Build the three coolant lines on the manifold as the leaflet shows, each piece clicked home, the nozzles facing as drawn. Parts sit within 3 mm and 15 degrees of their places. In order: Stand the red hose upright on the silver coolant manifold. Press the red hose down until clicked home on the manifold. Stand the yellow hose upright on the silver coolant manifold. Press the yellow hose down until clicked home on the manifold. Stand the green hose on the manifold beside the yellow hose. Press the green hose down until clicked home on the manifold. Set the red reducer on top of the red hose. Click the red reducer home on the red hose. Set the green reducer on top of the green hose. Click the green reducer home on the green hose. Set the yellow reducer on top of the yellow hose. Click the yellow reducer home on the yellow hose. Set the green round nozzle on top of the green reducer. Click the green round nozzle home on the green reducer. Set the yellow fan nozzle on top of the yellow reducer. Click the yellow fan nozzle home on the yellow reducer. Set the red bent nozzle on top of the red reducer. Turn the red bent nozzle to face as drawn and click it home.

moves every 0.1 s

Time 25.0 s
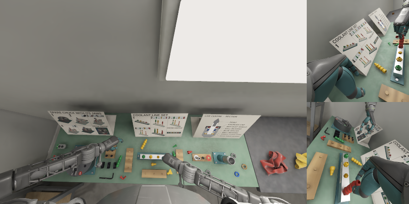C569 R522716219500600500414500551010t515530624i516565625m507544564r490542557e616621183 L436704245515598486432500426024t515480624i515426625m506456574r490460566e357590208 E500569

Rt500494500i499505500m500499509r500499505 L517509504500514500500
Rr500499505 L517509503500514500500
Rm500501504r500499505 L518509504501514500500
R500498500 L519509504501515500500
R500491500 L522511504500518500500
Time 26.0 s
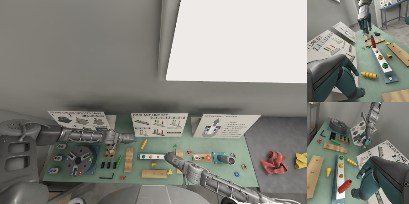C569 R527705222498600498417500556018t515524624i515570625m507544574r490540566e623613184 L458715250504598481401501483024t515480624i515426625m506456574r490460566e379596257 E500569

R539489519496513503500 L528514506501524500500e558501548
R532493516497511502500 L523512504500519500500e544504529
R525496512498510502500 L518510502500516501500e533506517
R523497511498509502500 L517510502500514501500e530507513
R530497514497510503500 L522512504500517500500e537509513
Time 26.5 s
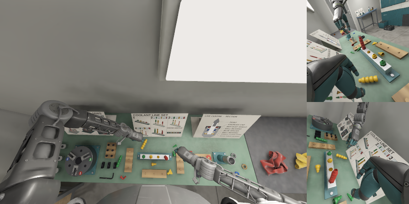C569 R543702229493600493429500571018t515523624i515570625m507544574r490540566e631601186 L469722252497598483402500517024t515480624i515426625m506456574r490460566e401598273 E500569

R538495519497513504500 L529517506500522500500e548513513
R545494522497516504500 L533520507500523500500e551517509
R548495522497516504500 L529521505500519500500e543520502
R543497521497514504500 L517516503500512500500e527516498
R535497518498510503500 L507508502
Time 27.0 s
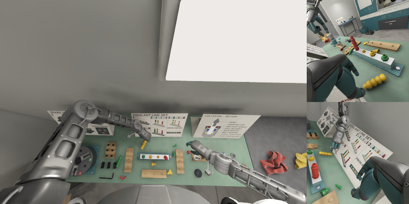C569 R564699239484598490448500586018t515524624i515570625m507544574r490540566e636587187 L482731254492598484412500548024t515480624i515426625m506456574r490460566e422606275 E500569

R523498512499506502500
R511499505 L499500500500500500500
R503500501500501500500
hold
hold
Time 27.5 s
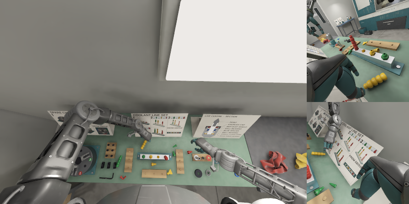C569 R570698242481598490453500588018t515524624i515570625m507544574r490540566e637585187 L482731255491598484413500549024t515480624i515426625m506456574r490460566e423606275 E500569

L498509493
L496518486e494519487
L495525482e493526481
L495525485501501500500e494526480
L497523491e497523482
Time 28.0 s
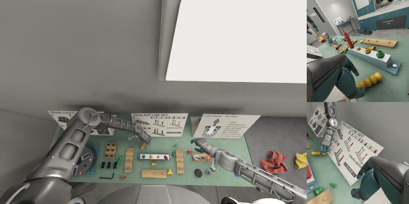C569 R569699242482598490453500588018t515524624i515570625m507544574r490540566e636585187 L480740249491598485413500549024t515480624i515426625m506456574r490460566e421615269 E500569

L498520494e498520483
L499517497e499518484
L499515498e499516485
L500510499
L499508499500500500500
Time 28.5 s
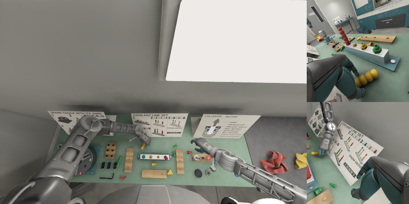C569 R569699242482598490453500588018t515524624i515570625m507544574r490540566e637585187 L480746248491598485413500550025t515481624i516427625m506456574r490460566e420622263 E500569

Li499499500
hold
Li499498501
L498505499t499495501i499503501
L498499500t500495500
L498497500i500504500
R500500500 L499497500t500494500i500507500
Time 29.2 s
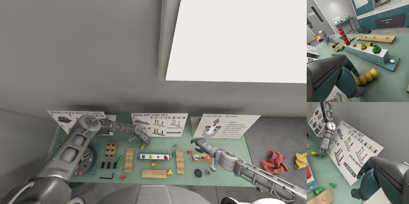C569 R569698242482598490453500588018t515524624i515570625m507544574r490540566e636585187 L480745248491599485413500550020t515477624i515429626m506456574r490460566e419622264 E500569

Lt500496500i500507500e496500498
Lt500496500
Lt500495500i501507500
Li501507500
Lt499500500i501505500
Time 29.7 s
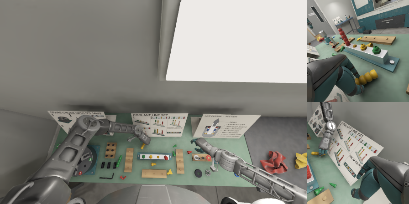C569 R570699242482598490453500588018t515524624i515570625m507544574r490540566e636585187 L480745248491598485413500549011t515472625i515437626m506456574r490460566e418622263 E500569

L500498500501500499500t500495499i501507498
L500489498505498497500t501488497i502511496m500500497r500500497
L500479495510496495500t502482494i502515494
L501472491516494492500t502482494m500500497r500500497
L503471487521493489500t502481494i502516494m500500497r500500497
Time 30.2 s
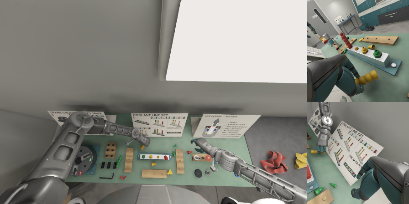C569 R570699242482598490453500588018t515524624i515570625m507544574r490540566e636585187 L480738247498600498411499545009t515471624i516439625m506456571r490459563e412615267 E500569

L504473484523492488500i503517494m500500497r500500497e484483506
L504476483523492489500m500500497e481496495
L504480483524492490500m500500497r500500497e474510480
L504482481524492491500e468521466
L505483481525491492500m500500497r500499497e468527455
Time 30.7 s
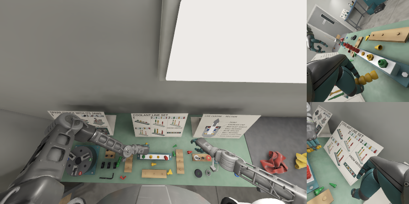C569 R569699242482598490453500588018t515524624i515570625m507544574r490540566e637585187 L483726239514592537406501533009t515471624i516439626m507456567r490459559e400614262 E500569

L506485482525491492500e473530448
L506486482526492493500m500500497e480530445
L506488481526492494500m500499498r500499499e488530444
L507488480526492494500e496529444
L508489479526492495500e504528445
